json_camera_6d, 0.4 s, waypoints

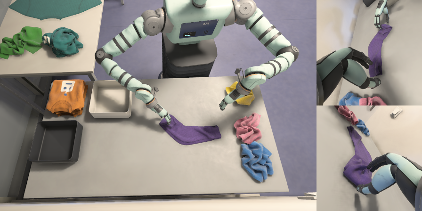R 37 74 1070, 22 58 78, 67 49 -55, 47, tips 13 12 104, 18 70 105, 3 72 105. L 336 -8 958, 10 38 92, 79 -59 16, 39, tips 12 -14 104, 18 -65 105, 3 -65 105. Base. Camera 1797, -3 -42 -91
{"right": {"position": [0.037, 0.074, 1.070], "rotation": [0.705, -0.651, 0.280, 0.673, 0.490, -0.554], "gripper": 0.047, "thumb": [0.013, 0.012, 0.104], "index": [0.018, 0.070, 0.105], "middle": [0.003, 0.072, 0.105]}, "left": {"position": [0.336, -0.008, 0.958], "rotation": [-0.605, -0.713, 0.354, 0.790, -0.592, 0.157], "gripper": 0.039, "thumb": [0.012, -0.014, 0.104], "index": [0.018, -0.065, 0.105], "middle": [0.003, -0.065, 0.105]}, "base": [0.000, 0.000, 0.000]}

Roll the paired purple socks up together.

{"right": {"position": [0.038, 0.081, 1.084], "rotation": [0.705, -0.651, 0.280, 0.673, 0.491, -0.554], "gripper": 0.048, "thumb": [0.013, 0.010, 0.104], "index": [0.018, 0.068, 0.105], "middle": [0.003, 0.070, 0.105]}, "left": {"position": [0.336, -0.008, 0.958], "rotation": [-0.606, -0.714, 0.351, 0.789, -0.594, 0.155], "gripper": 0.039, "thumb": [0.012, -0.014, 0.104], "index": [0.018, -0.065, 0.105], "middle": [0.003, -0.064, 0.105]}, "base": [0.000, 0.000, 0.000]}
